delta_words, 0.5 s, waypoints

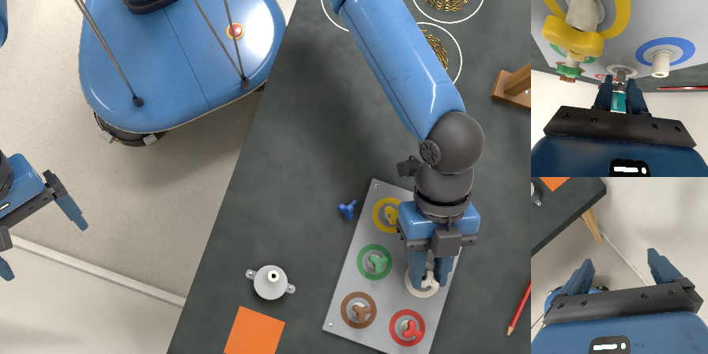R -279 674 -3, 15 85 -50, -78 -21 -59, 94. L 239 772 -51, 6 66 -74, 100 2 9, 26. Camera 1608, 1 99 12, 100 -1 0

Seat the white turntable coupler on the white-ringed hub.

R right 0 L down 13 tipaway 1 close 9
